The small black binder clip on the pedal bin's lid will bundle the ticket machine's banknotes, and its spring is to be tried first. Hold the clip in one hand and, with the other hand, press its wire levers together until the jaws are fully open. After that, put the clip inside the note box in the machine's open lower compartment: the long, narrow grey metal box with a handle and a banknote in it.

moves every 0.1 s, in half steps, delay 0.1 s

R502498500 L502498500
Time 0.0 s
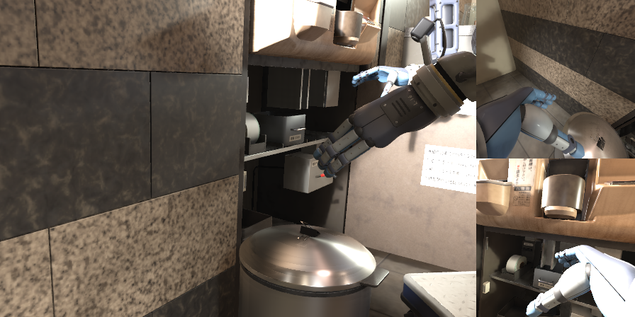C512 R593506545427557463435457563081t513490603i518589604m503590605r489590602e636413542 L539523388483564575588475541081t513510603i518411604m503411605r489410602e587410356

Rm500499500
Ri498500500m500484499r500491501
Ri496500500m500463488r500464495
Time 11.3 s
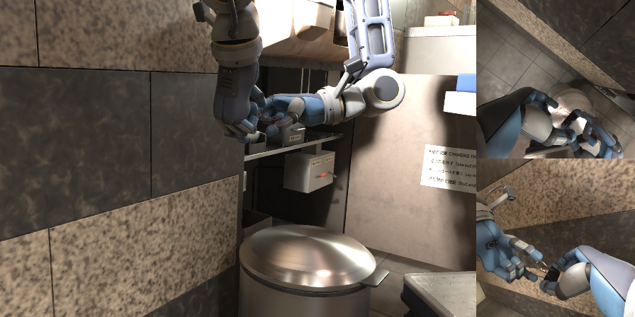C512 R509521411439545435422484561013t514522604i514557605m505538552r491536547e558429451 L505517405548548574540413530031t513491605i513431605m505463562r491466556e569442363

hold
Lt500495500i500505500
L502498501
Lt500495500i500505500
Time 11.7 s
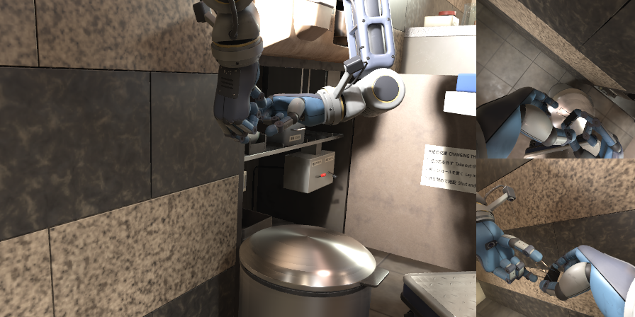C512 R509521412439545435422484561013t514522604i514557605m505538552r491536547e558429451 L505517405548548574540413530028t513489605i513433605m505463562r491466556e569442363

Lt500496500i500505500
Lt500496500i500505500
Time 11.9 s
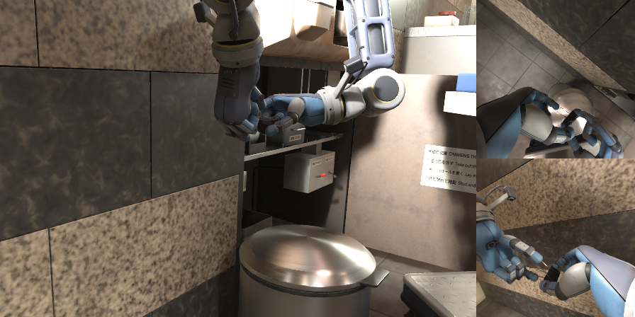C512 R509521412439545435422484561013t514522604i514557605m505538552r491536547e558429451 L505517405548548574540413530024t513486605i513436605m505463562r491466556e569441363

Lt500496500i500505500
Lt500496500i500506500
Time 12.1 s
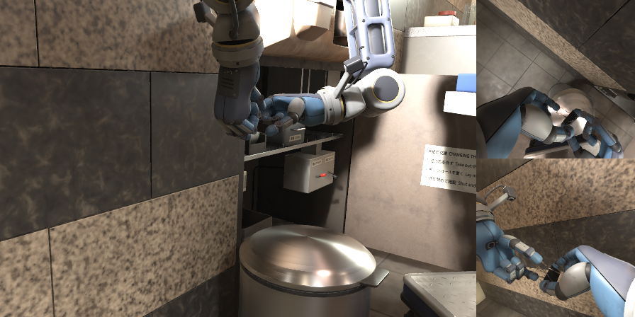C512 R509521412439545435422484561013t514522604i514557605m505538552r491536547e558429451 L505517405548548574540413530021t513484605i513439606m505463562r491466556e569441363

Lt500500499i500506500
Lt501484496i502516496m500500499r500500499
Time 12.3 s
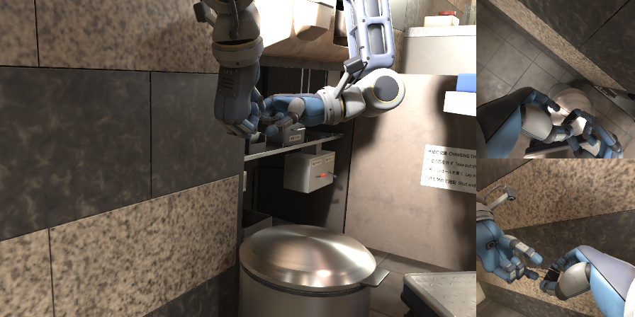C512 R509521412439545435422484561013t514522604i514557605m505538552r491536547e558429451 L505517405548548574540413530019t513484605i513440606m505463562r491466556e569441363

Lt503467488i505530487m500500497r500500497
Lt505455478i507539476
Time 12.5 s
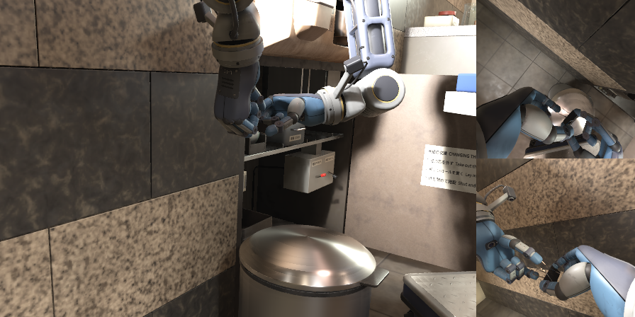C512 R509521411439545435422484561013t514522604i514556605m505538552r491536547e558429451 L505517405548548574540413530017t513483604i513443605m505463562r491466555e569442363

Lt505459479i507535478m500500497
R501500506 Lt504467481i506530481m500500497r500500498
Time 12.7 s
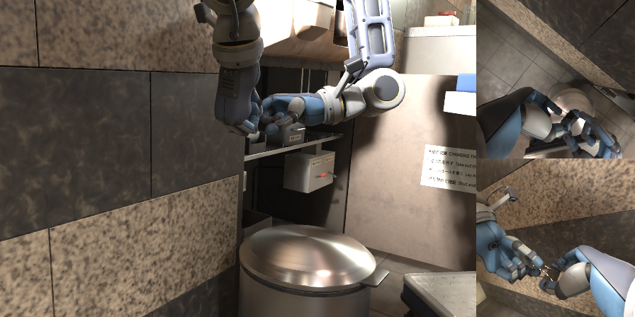C512 R509521411439545435422484561011t515523604i514555604m505538552r491536547e558429451 L505517405548547574540413529000t515469601i515458600m505463560r491466553e569441363

Lt503469482i504519489r500500498
Lm500500497r500500498
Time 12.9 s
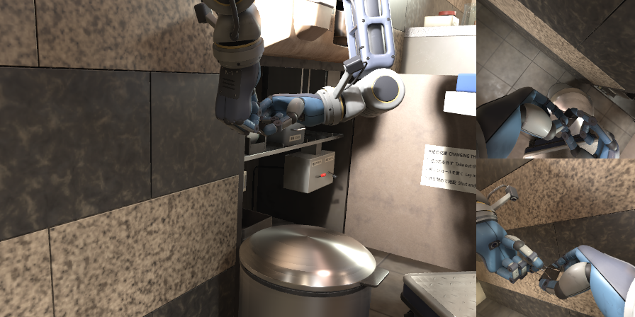C512 R509521411439545435422484561011t516523604i514555604m505538552r491536547e558429451 L505517405548547574540413529000t515468601i515460599m505463558r491466552e569441363

Lt503468480i504521487r500500498
Lt503467479i505524485m500500498r500500498
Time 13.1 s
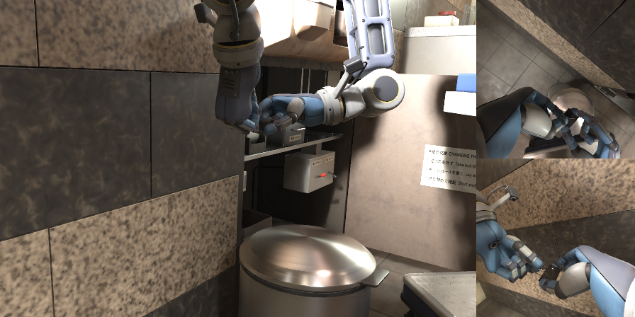C512 R509521411439545435422484561010t516524604i514555604m505538552r491536547e558429451 L505517405548547574540413529000t515467601i515459600m505463557r491466551e569441363

Rt499516495 Lm500500498r500499498
Li506525483m500500498r500499498
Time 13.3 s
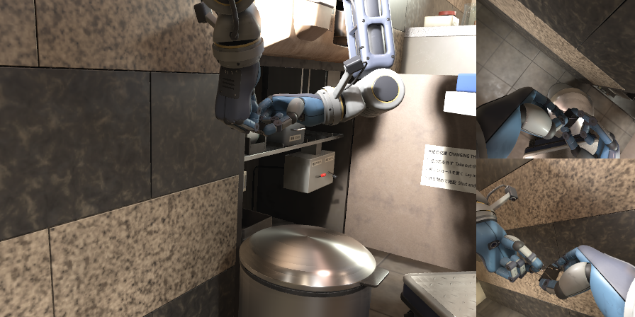C512 R509521411439545435422484561010t515524604i514555604m505538552r491536547e558429451 L505517405548547574540413529000t515467602i515459601m505463556r491466550e569442363

L499498496t504466479i506527482m500500498r500499498
Lt504466478m500499498
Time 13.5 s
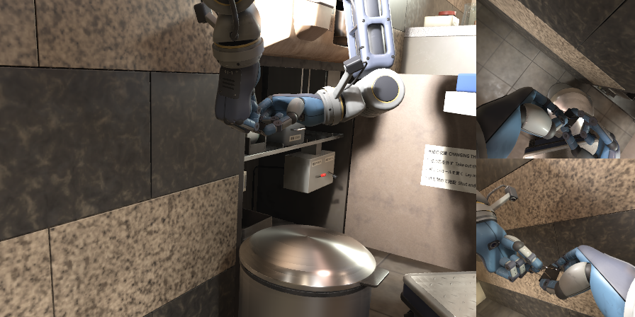C512 R509521411439545435422484561010t515524604i514555605m505538552r491536547e558429451 L505517405548547574540413529000t515467602i515459601m505463554r491465549e569442363

L500500498r500499499
hold
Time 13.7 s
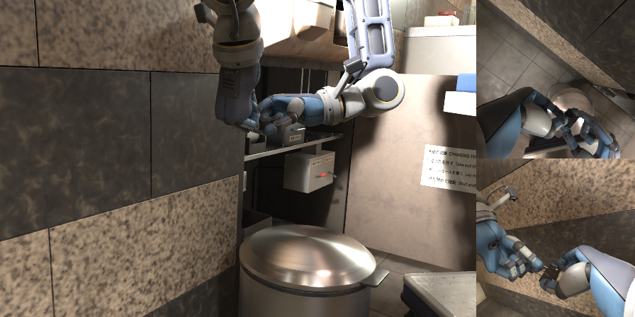C512 R509521411439545435422484561010t515524604i514556605m505538552r491536547e558429451 L505517406548547574540413529000t515468602i515460602m505462553r491465548e569442363

L501500498
L502500500
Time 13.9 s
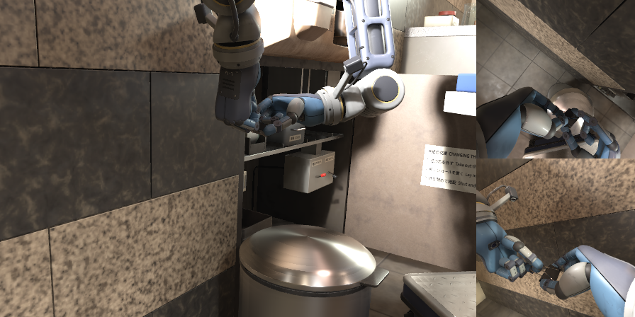C512 R509521411439545435422484561010t514524604i514556605m505538552r491536547e558429451 L505517406548547574540413529000t515468602i515460602m505462553r491464547e569442363

Lt504464477i506527481r500499499
hold
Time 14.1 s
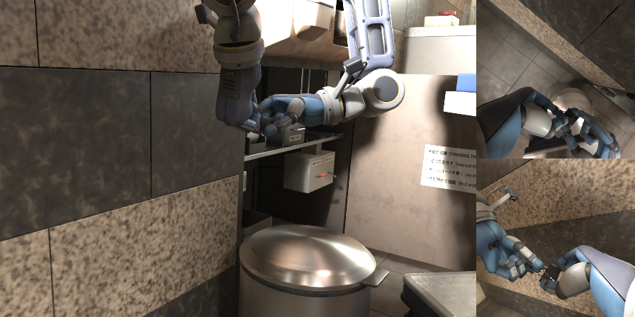C512 R509521411439545435422484561010t514524604i514556605m505538552r491536547e558429451 L506518406548547574540413529000t515467602i515460602m505462553r491464547e569441363

hold
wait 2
L501496498t502480491i503515492
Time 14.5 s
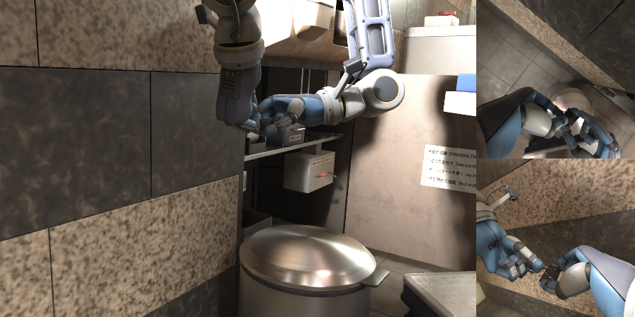C512 R509521411439545435422484561010t514524604i514556605m505538552r491536547e558430451 L506518406548547574540413529000t515467602i515459602m505462553r491463547e569441363

L501494498t500500499i500501500
Lt500502500i500498500
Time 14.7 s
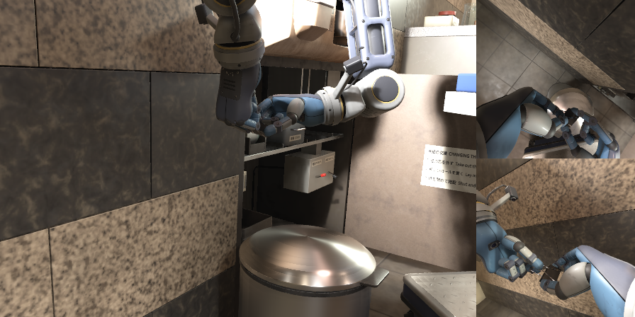C512 R509521411439545435422484561010t514524604i514556605m505538552r491536547e558429451 L506517406548547574540413529000t515468603i515459602m505462553r491463547e570441363

L501494498t500503499i500496500
L501492496t500505500i499488502m500500502r500501502
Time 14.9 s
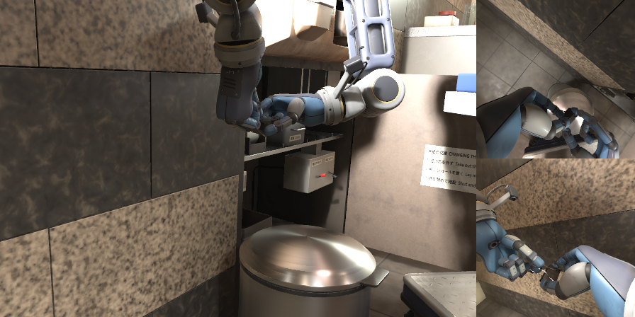C512 R509521411439545435422484561011t514523604i514556605m505538552r491536547e558429451 L506517406548547574540413529003t514475604i515457602m505462553r491463547e570441363

L501490496t499516500i498474502m500501505r500502505
Lt498518500i498470501m500501504r500502506
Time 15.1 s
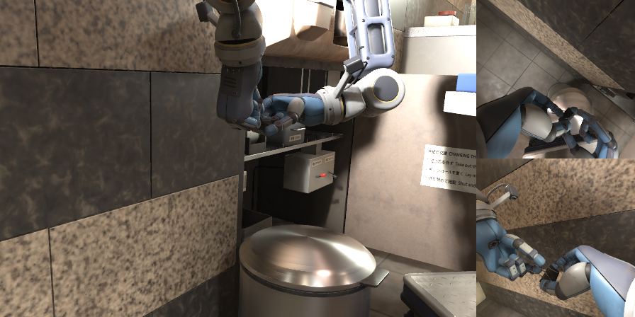C512 R509521411439545435422484561013t514522604i514556605m505538552r491536547e558429451 L506516406548547574540413529009t514479604i514451603m505462554r491464547e570440363

L501492494t498517500i498470500m500501506r500502506
L501492498t499505500i499485499m500500505r500501504
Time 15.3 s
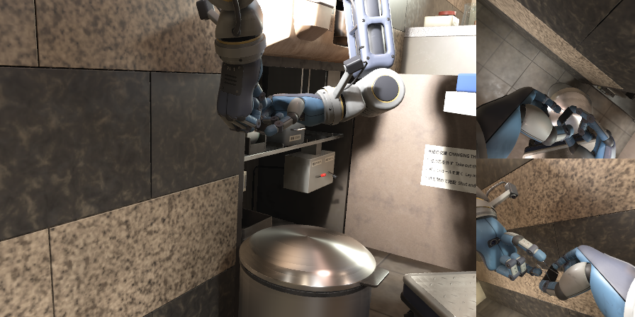C512 R509521412439545435422484561013t513522604i514557605m505538552r491536547e558429451 L506516405548548574540413530031t513490604i513431605m505463557r491465551e570440363

L502492501t500499501i500502501r500500503
L503494503t500496500i500508501m500500503
